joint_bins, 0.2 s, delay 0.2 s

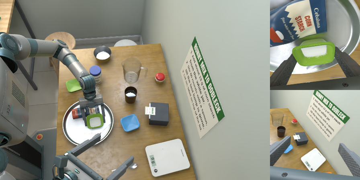R joints 52 63 1 144 -89 86 17, 474 -269 539, 71 50 -50, 67 -70 24, 128. L joints 24 38 -56 125 -124 71 -24, 396 42 31, 1 -56 -83, 100 2 0, 95. Torso joints 748. Base. Camera 470 -450 1237, 14 48 -87, 98 -19 6

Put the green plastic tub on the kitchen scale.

128 128 128 128 128 128 128 255 135 125 131 135 131 138 140 183 128 128 128 128
